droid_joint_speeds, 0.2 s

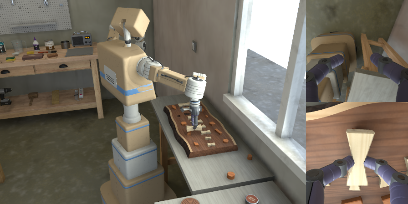R joints 77 80 -91 135 -81 -12 79, 222 -409 93, 0 0 -100, 42 91 0, 10, tips 0 -11 144, 0 16 146. L joints 120 65 -123 123 -78 7 -38, 302 400 167, 0 0 -100, 100 -4 0, 40, tips 0 29 146, 0 -28 146. Torso joints 598. Base. Camera -691 -1562 996, 43 78 -45, 87 -50 -4

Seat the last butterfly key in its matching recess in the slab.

[0.76, -1.02, -0.81, -0.19, 0.11, 0.07, 0.82, 1.00, 0.000, 0.000, 0.000, 0.000, 0.000, 0.000, 0.00, 0.00, 0.00, 0.01, 0.00, 0.00, 0.00, 0.68, 0.000, 0.000, 0.000, 0.000, 0.000, 0.000, -0.001, 0.000, 0.000, 0.00]
